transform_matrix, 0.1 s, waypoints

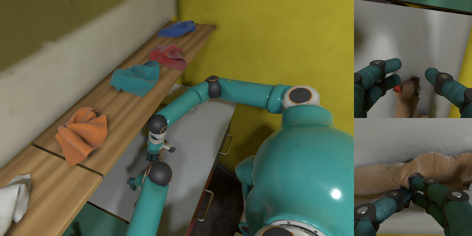R 537 -21 882, 21 1 -98, -9 100 -1, 0, tips 0 -9 146, 12 4 147, -12 5 147. L 496 154 921, 49 0 -87, 87 0 49, 30, tips 0 24 145, 12 -22 146, -12 -23 146. Base. Camera 173 393 1659, 34 -61 -71, -91 -42 -7
right matrix: -0.974 -0.086 0.209 0.537 -0.085 0.996 0.011 -0.021 -0.209 -0.007 -0.978 0.882; gripper: 0.000; thumb: 0.000 -0.009 0.146; index: 0.012 0.004 0.147; middle: -0.012 0.005 0.147
left matrix: -0.003 0.874 0.485 0.496 1.000 0.004 -0.002 0.154 -0.004 0.485 -0.874 0.921; gripper: 0.030; thumb: 0.000 0.024 0.145; index: 0.012 -0.022 0.146; middle: -0.012 -0.023 0.146
base: 0.000 0.000 0.000

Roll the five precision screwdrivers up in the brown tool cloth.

right matrix: -0.971 -0.071 0.227 0.523 -0.071 0.997 0.009 -0.021 -0.227 -0.007 -0.974 0.886; thumb: 0.000 -0.002 0.143; index: 0.012 -0.003 0.145; middle: -0.012 0.000 0.144
left matrix: -0.003 0.875 0.484 0.496 1.000 0.005 -0.002 0.154 -0.004 0.484 -0.875 0.920; gripper: 0.029; thumb: 0.000 0.023 0.146; index: 0.012 -0.022 0.147; middle: -0.012 -0.024 0.146
base: 0.001 0.000 0.000
